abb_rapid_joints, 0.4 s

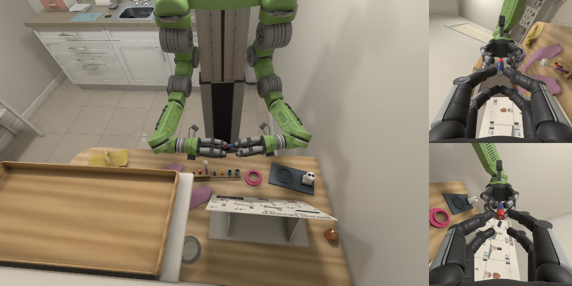R joints 12 -36 96 29 125 -115 -33, 478 -29 1086, 14 99 -5, 34 0 94, 25, tips 18 -20 146, 18 21 147, -18 19 146, -18 -19 146. L joints 12 -33 86 40 127 -115 -29, 479 28 1084, 15 -99 -3, -35 -2 -94, 8, tips 18 11 146, 18 -13 146, -18 -6 144, -18 5 143. Torso joints 743. Base. Camera 895 -57 1706, -59 -1 -81, 3 100 -3
T_ROB_R: MoveAbsJ [12.4,-36.1,96.4,28.9,125.2,-115.4,-33.0], vmax, fine, tool0;
T_ROB_R: g_MoveTo 24.8;
T_ROB_R: Set_thumb [18.0,-20.3,146.5];
T_ROB_R: Set_index [18.4,20.6,146.6];
T_ROB_R: Set_middle [-18.4,19.1,146.2];
T_ROB_R: Set_ring [-18.4,-18.8,146.2];
T_ROB_L: MoveAbsJ [12.3,-33.4,85.9,40.2,126.6,-115.2,-28.7], vmax, fine, tool0;
T_ROB_L: g_MoveTo 8.4;
T_ROB_L: Set_thumb [18.3,10.9,146.3];
T_ROB_L: Set_index [18.4,-13.5,145.9];
T_ROB_L: Set_middle [-18.4,-6.4,143.5];
T_ROB_L: Set_ring [-18.4,4.7,143.1];
Set_torso [742.7];
Set_base [0.0,0.0,0.0];

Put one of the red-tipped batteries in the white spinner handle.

T_ROB_R: MoveAbsJ [13.0,-35.7,96.2,28.6,125.8,-116.4,-32.5], vmax, fine, tool0;
T_ROB_R: g_MoveTo 25.4;
T_ROB_R: Set_thumb [18.0,-20.1,146.4];
T_ROB_R: Set_index [18.4,21.3,146.6];
T_ROB_R: Set_middle [-18.4,20.8,146.8];
T_ROB_R: Set_ring [-18.4,-20.0,146.5];
T_ROB_L: MoveAbsJ [12.6,-33.2,85.8,40.1,126.8,-115.6,-28.4], vmax, fine, tool0;
T_ROB_L: g_MoveTo 0.0;
T_ROB_L: Set_thumb [18.3,-2.6,140.3];
T_ROB_L: Set_index [18.4,5.3,137.9];
T_ROB_L: Set_middle [-18.4,5.5,138.1];
T_ROB_L: Set_ring [-18.4,-7.2,137.3];
Set_base [0.1,0.0,0.0];
